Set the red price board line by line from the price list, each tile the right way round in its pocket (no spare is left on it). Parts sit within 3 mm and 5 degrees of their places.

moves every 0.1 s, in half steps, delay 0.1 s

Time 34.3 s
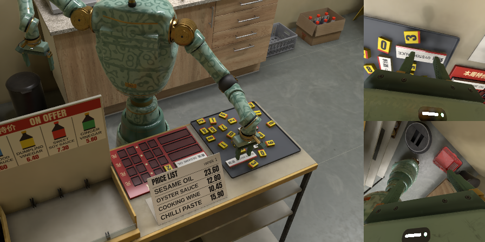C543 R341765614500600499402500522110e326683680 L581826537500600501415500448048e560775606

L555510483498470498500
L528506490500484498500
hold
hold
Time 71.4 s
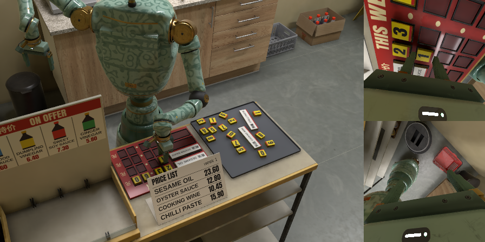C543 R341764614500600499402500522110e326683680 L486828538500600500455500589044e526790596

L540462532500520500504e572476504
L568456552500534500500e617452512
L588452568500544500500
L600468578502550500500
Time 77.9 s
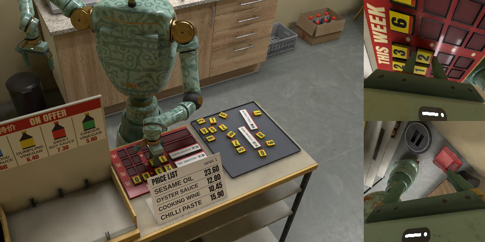C543 R341764614500600499402500522110e326683680 L475831532500600500454500589039e518788590

L500504500500500500505
L500496500
L500482500
L504470503
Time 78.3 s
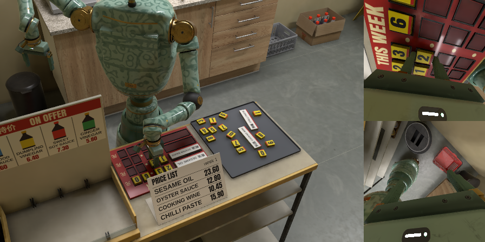C543 R341764614500600499402500522110e326683680 L475831532500600500454500589044e518788589

L520472513
L543480528500500500494
L569492544e565510541
L589498557e581508557
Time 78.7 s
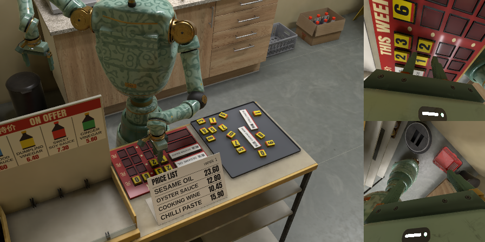C543 R341765614500600499402500522110e326683680 L484826538500600500454500589038e527789594

L602500564e594500567
L608500567e599490576
L610500569e594482583
L610500569e587476589
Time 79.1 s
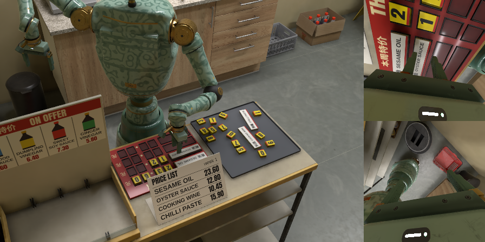C543 R341764614500600499402500522110e326683680 L507826552499600499454500589038e547787610

L610500569e576472593
L610500569e565468598
L606500565500498498500e549468598
L597502560e532474591
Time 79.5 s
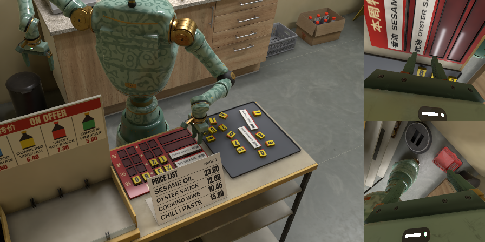C543 R341764614500600499402500522110e326683680 L530826566499600499454500589038e561781631

L576506549e514484573
L554508536e503492553
L530506518
hold
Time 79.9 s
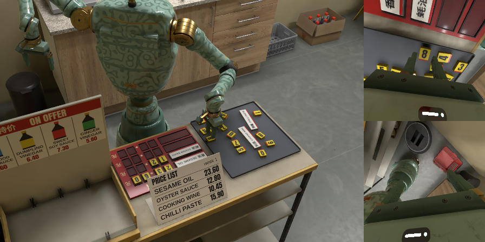C543 R341764614500600499402500522110e326683680 L542827574500600499453501588038e563779643

hold
L502500500
L502502500
L500516502
L500532502
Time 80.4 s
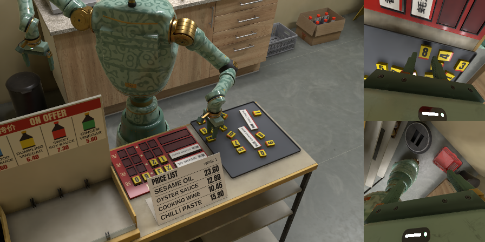C543 R341764614500600499402500522110e326683680 L542828574500600499453501588038e562780643

L500532500
L500524500500500500462
L500512500
L500504502
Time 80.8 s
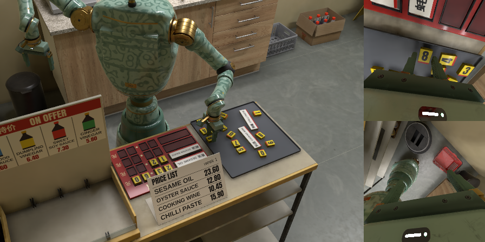C543 R341764614500600499402500522110e326683680 L542834574500600500453500588029e560782644

hold
L500500502
L500484502e504496499
L496466499500498500500e513488492
L480458487500488500500e518486472
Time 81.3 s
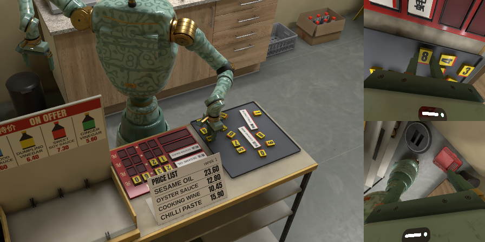C543 R341764614500600499402500522110e326683680 L542832574500600500453500588029e561781644

L457462472500476500500
L429476456500460502500
L407490443500448502500e485512405
L396496435500442502500e462524396
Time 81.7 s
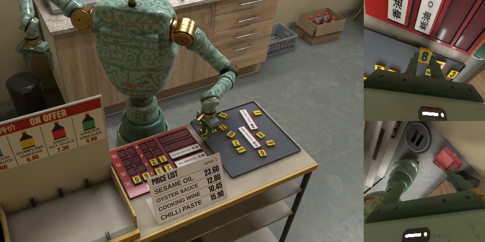C543 R341764614500600499402500522110e326683680 L528825565500600500431500572029e562781628

L390498433500438502500e444528395
L386498432500436502500e429528399
L384498430498436502500e416524404
L384498430498436500500e405518412
